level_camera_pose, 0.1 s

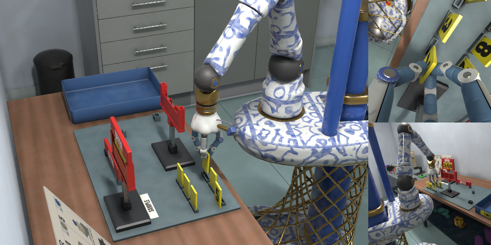R 60 929 1287, 0 100 0, -94 0 -35, 3, tips 0 -11 147, 7 6 145, -7 6 146. Base. Camera 1833, 0 54 84, 100 0 0
R515732572500600500406500465003t500500500i500500500m500500500 B500500500

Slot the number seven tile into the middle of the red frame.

R514721578501600500406501465000t500507497i495496497m505496497
